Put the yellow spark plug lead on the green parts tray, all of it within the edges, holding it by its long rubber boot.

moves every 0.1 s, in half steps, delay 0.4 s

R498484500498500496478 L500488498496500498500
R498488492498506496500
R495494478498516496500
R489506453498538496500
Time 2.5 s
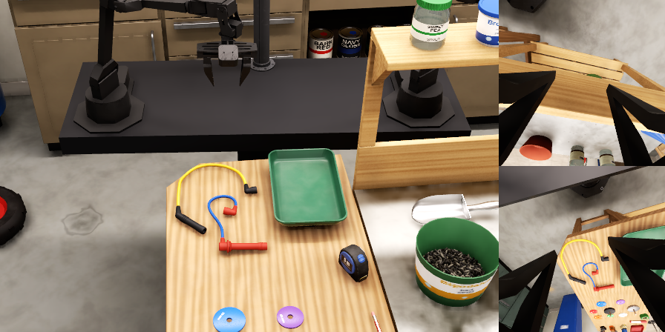C540 R485745626499600501600501501066 L687760610500600501600500501066

R484522421498564496500
R476534393498586494500
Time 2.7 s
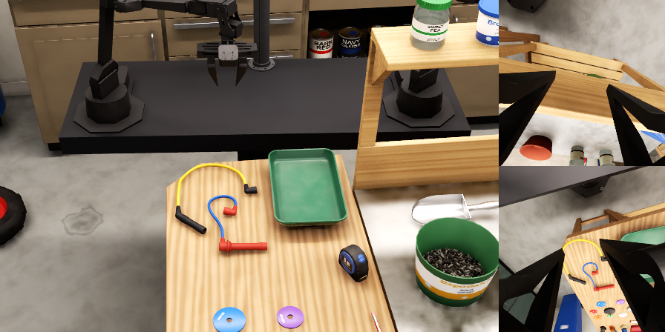C540 R485745626499600501600501501044 L687760610500600500600500501066

R469536372498602492500
R462536360498608492500
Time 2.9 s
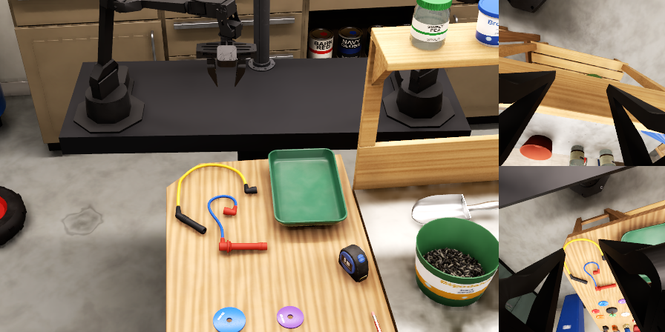C540 R484745625499600500600501497044 L687760610500600500600500501066

R460534354498610492500
R460534354498610492500
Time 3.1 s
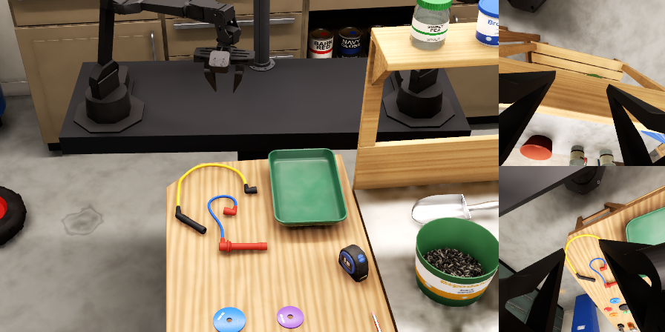C540 R483747619500600500598500479044 L687760610500600500600500501066

R462536356497608490500
R462538358497608490500
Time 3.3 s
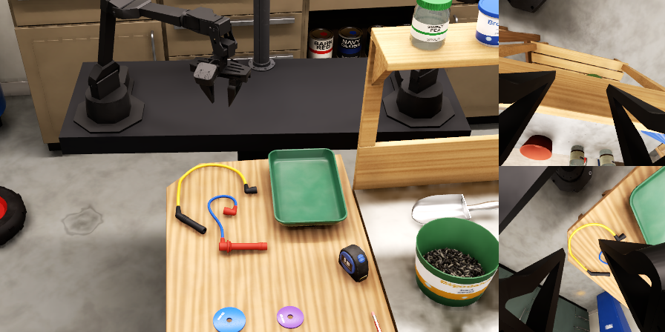C540 R481751610501600500588499453044 L687760610500600500600500501066

R462542358495606490500
R462544360498604492500
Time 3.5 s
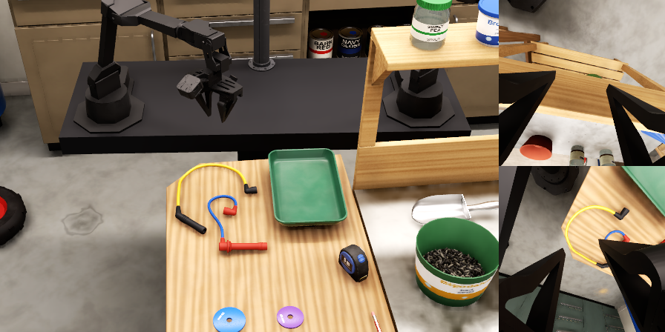C540 R478753602501600500575499434044 L687760610500600500600500501066

R462548362498602492500
R463554368498598492500
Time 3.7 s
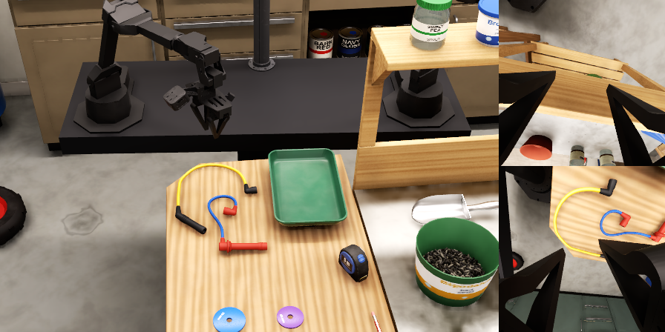C540 R475757591503600499551498414044 L687760610500600500600500501066

R463560376500594492500
R468562392500584492500
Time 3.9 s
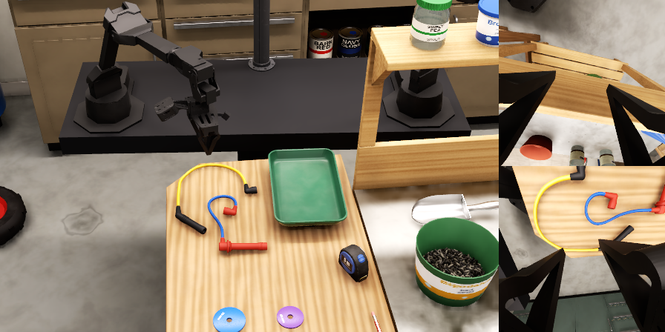C540 R472762578504600498517497401044 L687760610500600500600500501066

R477562409498572492500
R484552437498554494500
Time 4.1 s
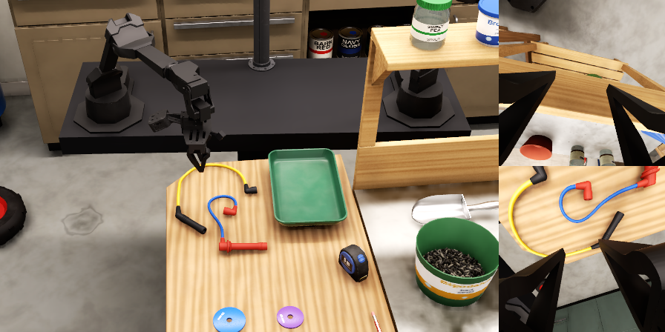C540 R469767567505600497488497401044 L687760610500600500600500501066

R492540464498536496500
R497522482
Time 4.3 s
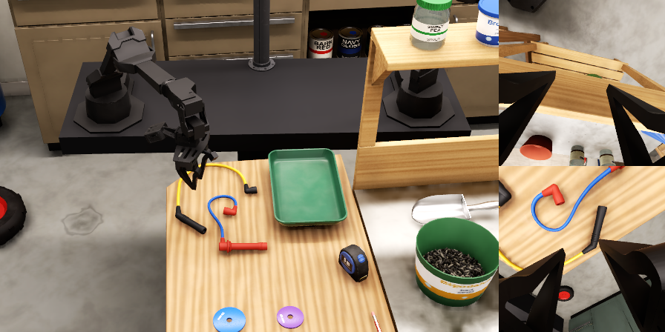C540 R467773558505600496463498407044 L687760610500600500600500501066

hold
R500498494498504498500
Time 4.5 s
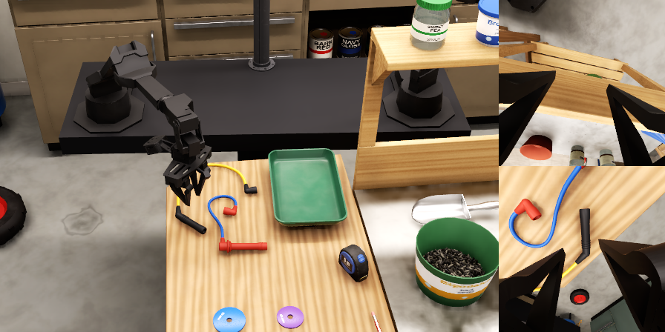C540 R465779551505600495445499416044 L687760610500600500600500501066

hold
hold
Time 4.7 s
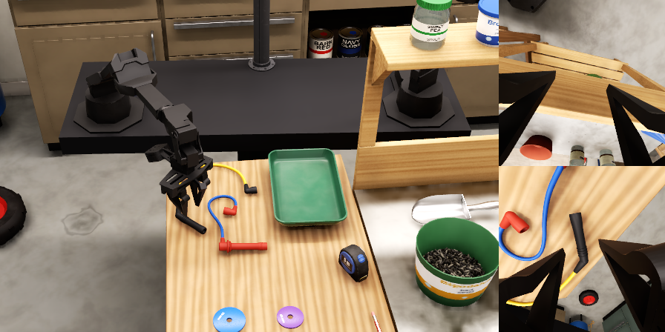C540 R464783549505600495438500422044 L687760610500600500600500501066

R498490496498502498494
R500496498498504496500
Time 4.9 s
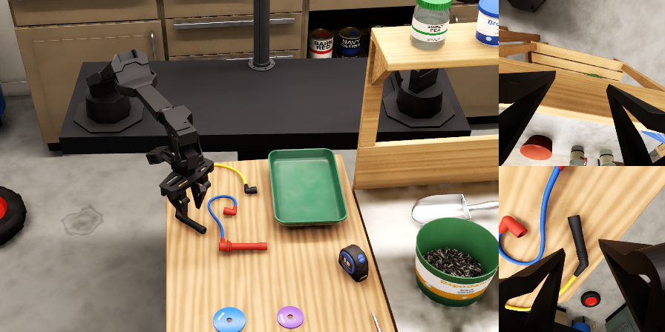C540 R464784548506600495437500423044 L687760610500600500600500501066

R500508500500504494500
R502520500502506494500
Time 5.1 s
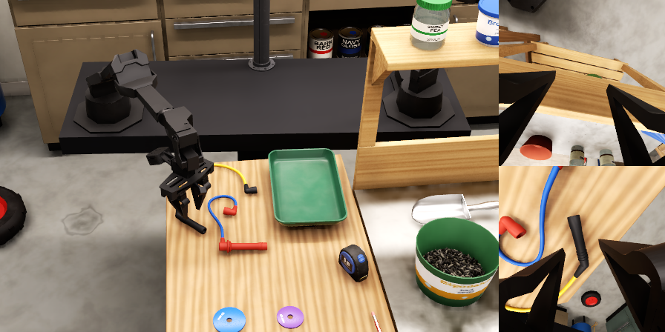C540 R464785548506600495436500423044 L687760610500600500600500501066

R502524498502508492500
R502526498502508492500
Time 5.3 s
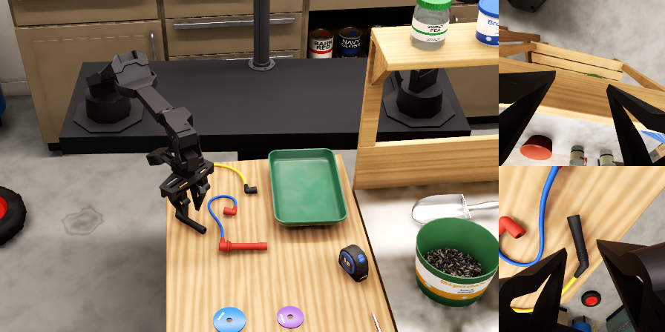C540 R464785548506600495436500423038 L687760610500600500600500501066

R502528498502508492500
R502522498502506494500
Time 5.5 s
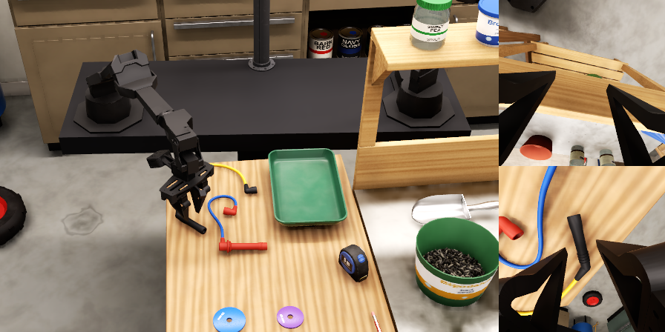C540 R464788549506600496435501424038 L687760610500600500600500501066

R502512498
hold
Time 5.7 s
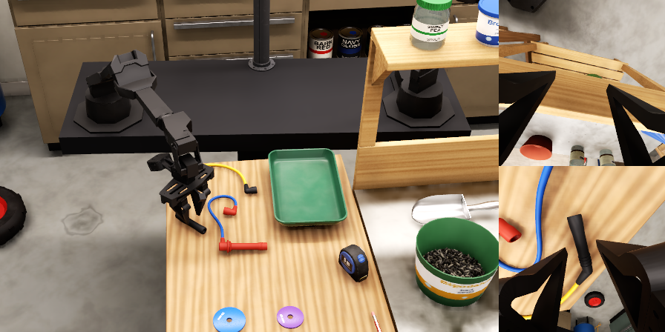C540 R465790549508600497434503425038 L687760610500600500600500501066

hold
R500494498
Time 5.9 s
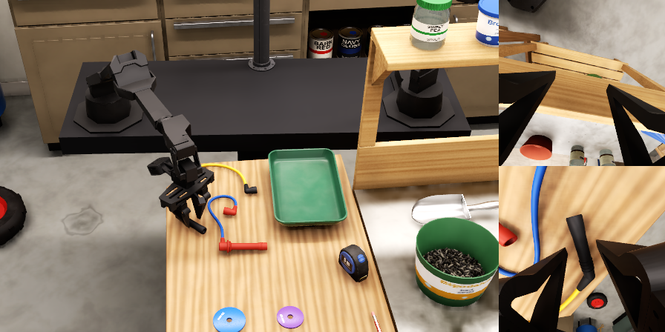C540 R465793549510600498433505426038 L687760610500600500600500501066

hold
R500494498
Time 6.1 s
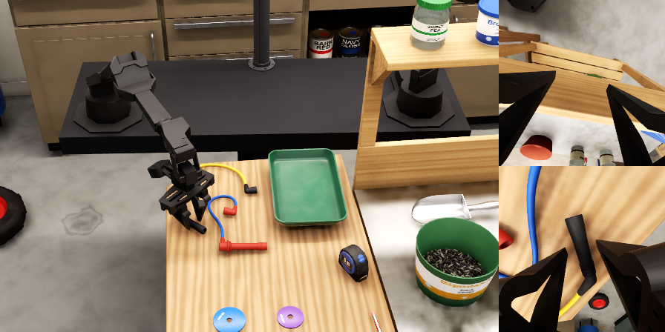C540 R465795549510599499432506427038 L687760610500600500600500501066

R500498498
R500502498500502498462
hold
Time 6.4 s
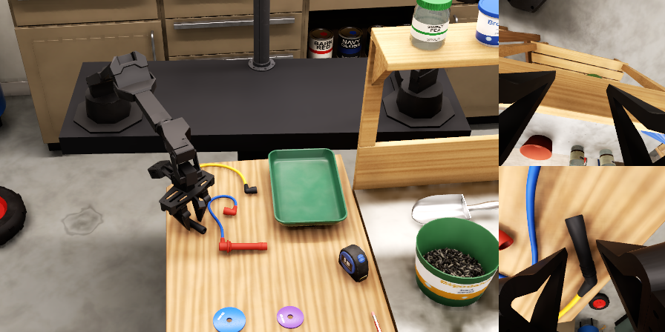C540 R465795549510599499432506427038 L687760610500600500600500501066

hold
hold
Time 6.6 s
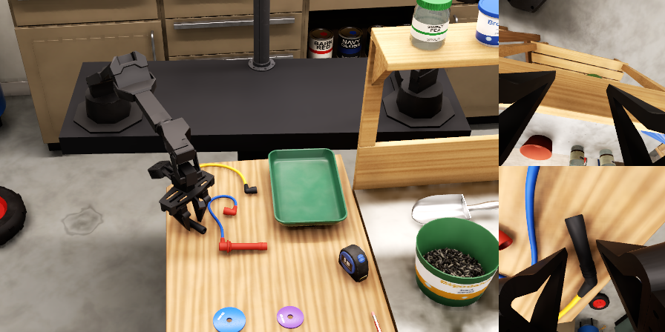C540 R465795549510599499432506427038 L687760610500600500600500501066

hold
hold
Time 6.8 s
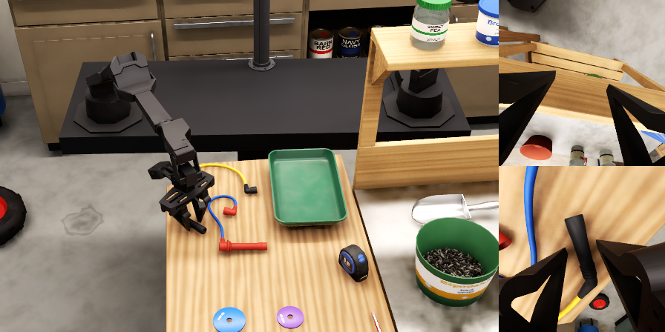C540 R465795549510599499432506427038 L687760610500600500600500501066

hold
hold
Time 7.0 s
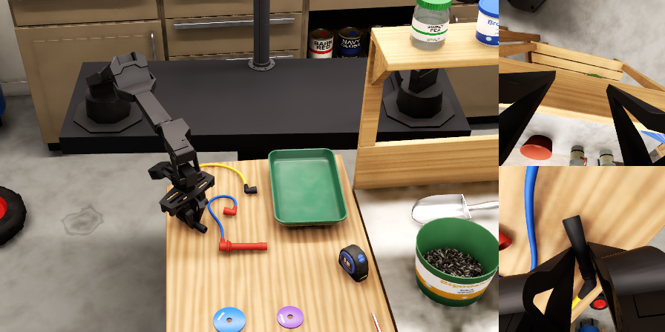C540 R465796549511599499432507427017 L687760610500600500600500501066

hold
R500476500496496500500
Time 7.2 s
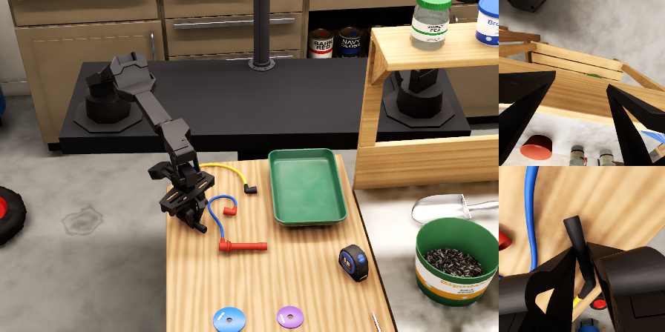C540 R465796549511599499432507427014 L687760610500600500600500501066

R502452504492490502500
R507418512484476503500
R513382521476462505500
R528350536468450506500
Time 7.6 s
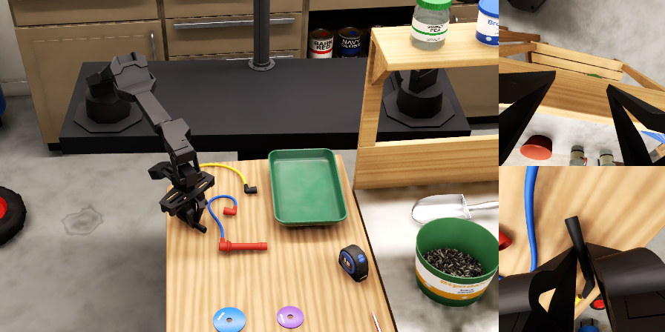C540 R465796549511599499432507427012 L687760610500600500600500501066

R541330548464440504500
R551332561462430504500
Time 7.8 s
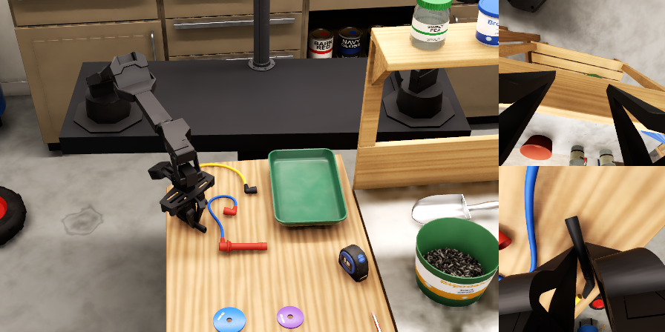C540 R465796549510600499434506425012 L687760610500600500600500501066

R558338573464424504500
R563344583464422504500
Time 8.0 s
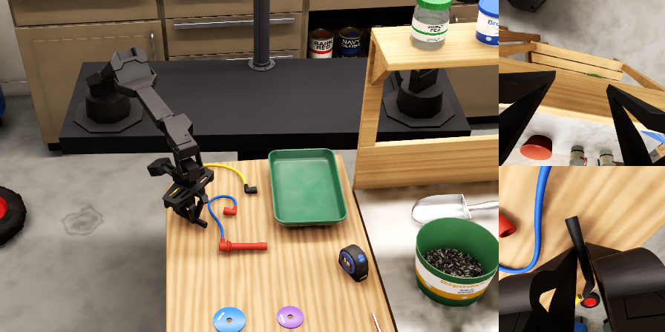C540 R465794551508600498439503421012 L687760610500600500600500501066

R567348590464422502500
R571350596464420500500
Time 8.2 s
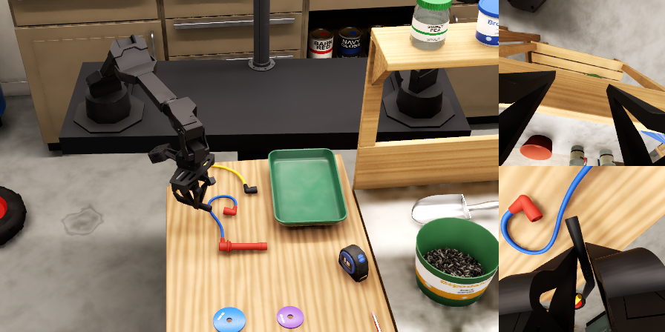C540 R468783555506599491456494410012 L687760610500600500600500501066

R574352598462420500500
R574354600462420498500
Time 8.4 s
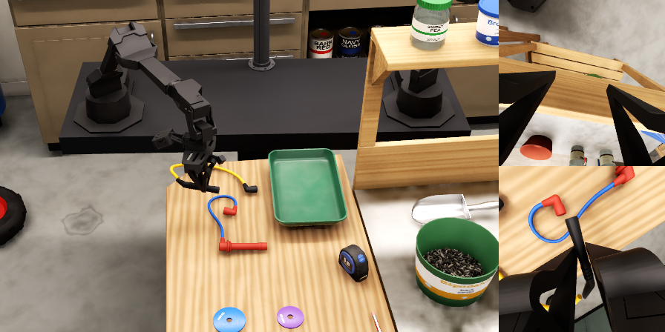C540 R472774561506599485476487404012 L687760610500600500600500501066

R574356600462420496500
R572358598460420496500
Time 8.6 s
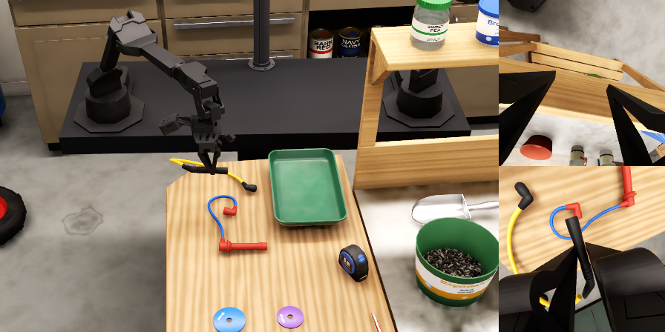C540 R478766568508598480498480402012 L687760610500600500600500501066

R569356596460420494500
R567354594456420492500
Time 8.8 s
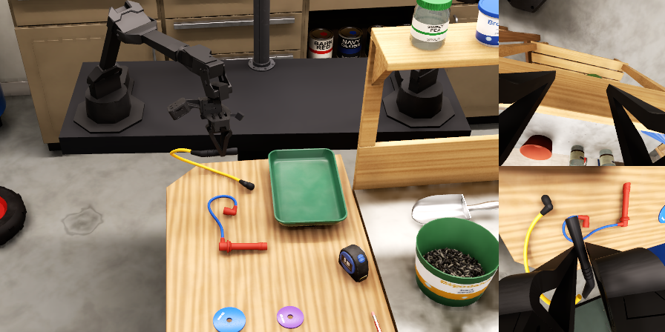C540 R484759575512596475520473406012 L687760610500600500600500501066

R565350591453422491500
R563346587451424489500
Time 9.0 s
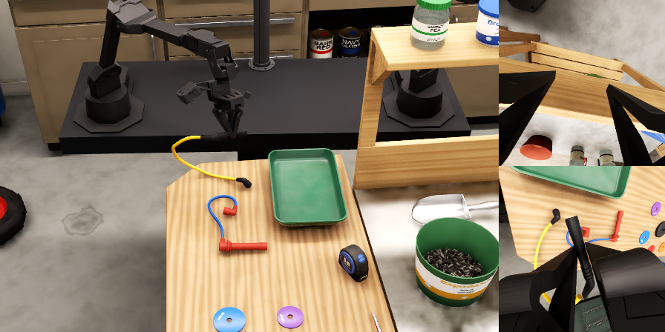C540 R488753581516595471535468412012 L687760610500600500600500501066

R561346581449426489500
R558346575447428487500
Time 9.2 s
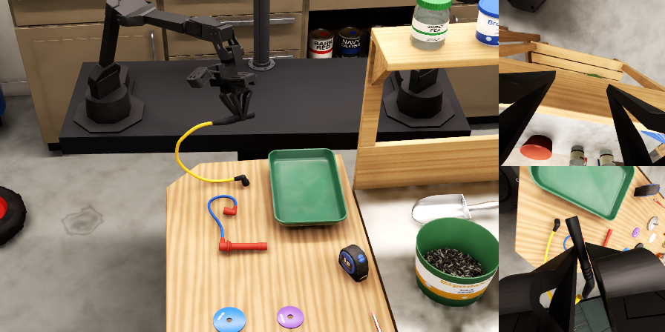C540 R495744589524591467558460429012 L687760610500600500600500501066

R556352571445430489500
R554360565443430489500
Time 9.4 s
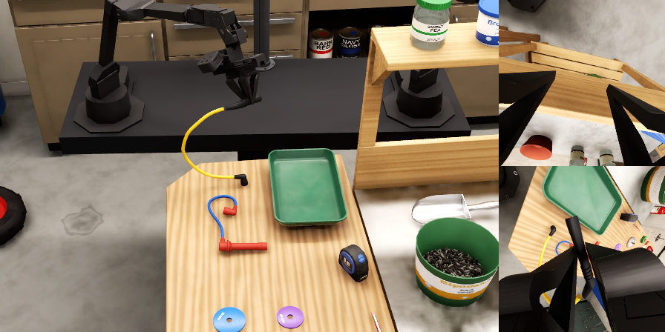C540 R501737596531588464571453448012 L687760610500600500600500501066

R551368561443432491500
R555382553441434491500
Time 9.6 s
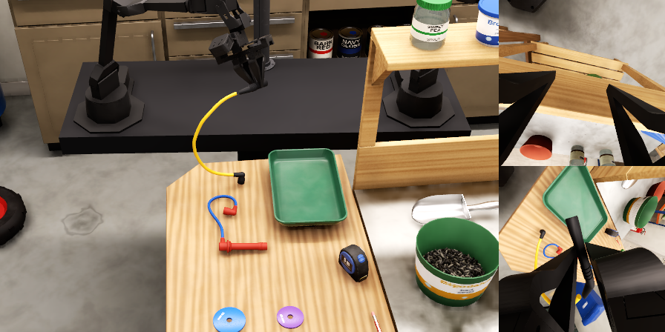C540 R506729602539584462580448469012 L687760610500600500600500501066

R561398547442436493500
R570428538442436499500
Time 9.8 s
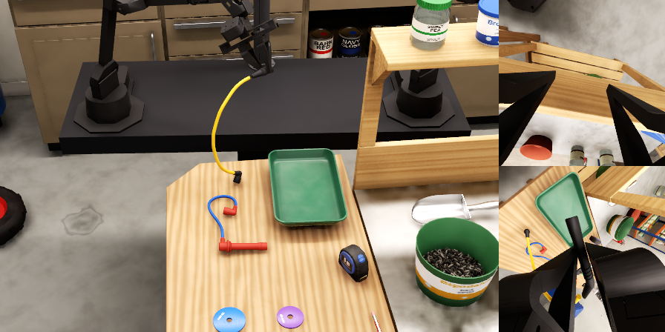C540 R510724605545580460583446486012 L687760610500600500600500501066

R578458530442438503500
R583486523444442507500
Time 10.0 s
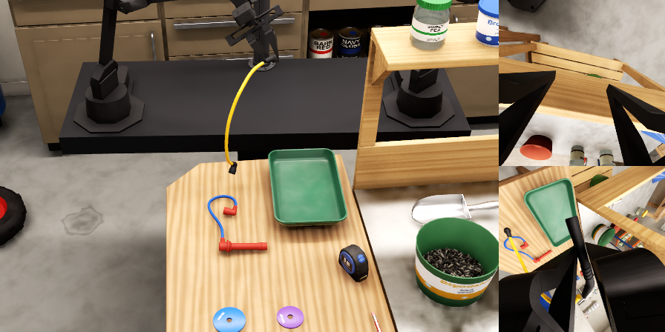C540 R515718610553575460584446510012 L687760610500600500600500501066

R579494518448448507500
R573494516452454505500
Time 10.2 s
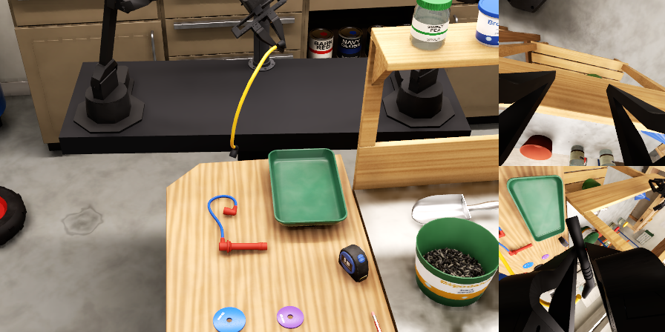C540 R521710614562567459578451538012 L687760610500600500600500501066

R565496512458460504500
R553496509464468502500
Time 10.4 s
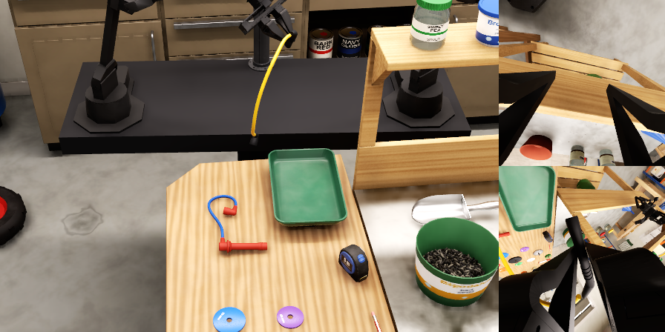C540 R527709616567563460571460558012 L687760610500600500600500501066

R542494508472476502500
R528490506480484499500
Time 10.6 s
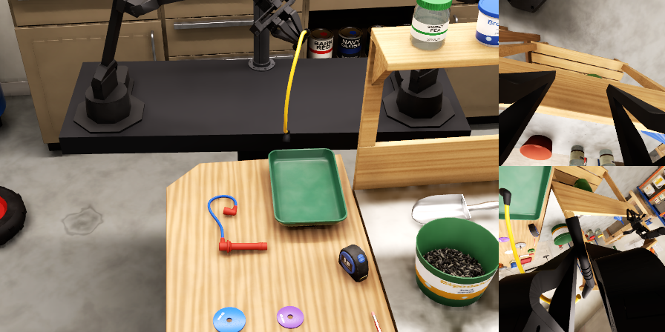C540 R532710617570560462565469569012 L687760610500600500600500501066

R518484505488490497500
R510480505492494494500
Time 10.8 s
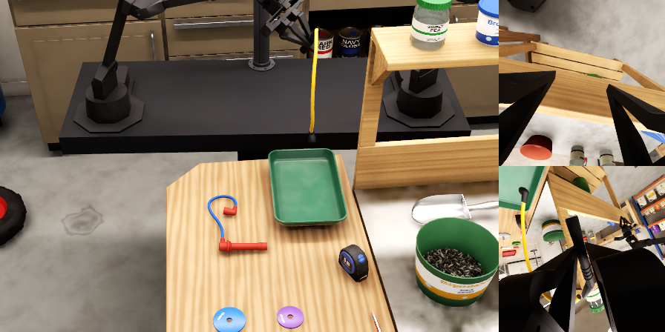C540 R538712618573558464555482581012 L687760610500600500600500501066

hold
R502474504
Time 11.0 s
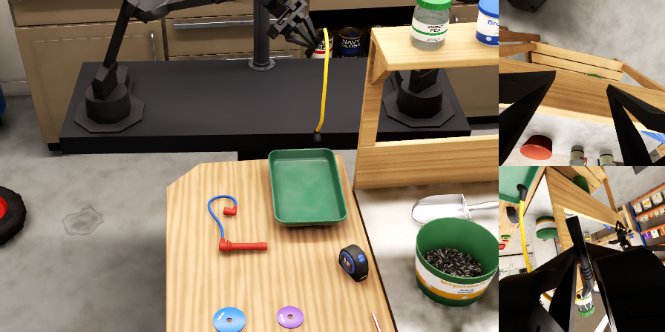C540 R541713618574557464551487585012 L687760610500600500600500501066

hold
hold
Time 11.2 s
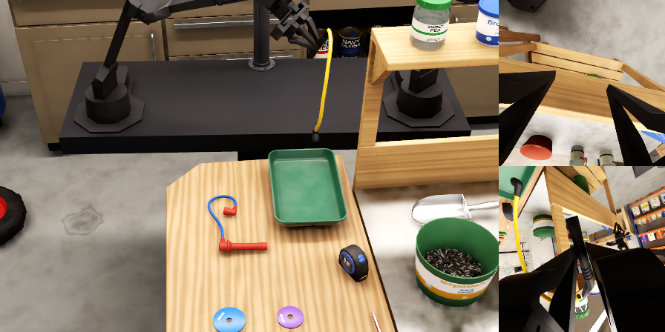C540 R543715619575556465548491587012 L687760610500600500600500501066

hold
hold
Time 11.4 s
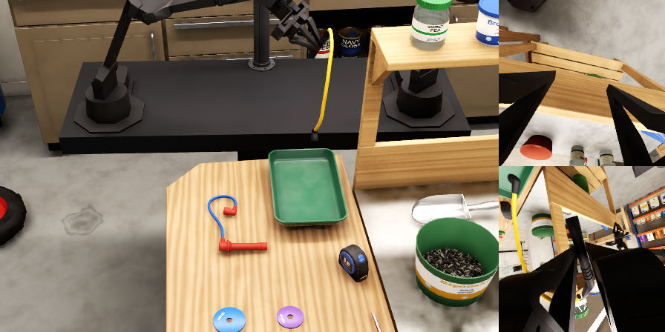C540 R543715619575556465548491587012 L687760610500600500600500501066

hold
hold
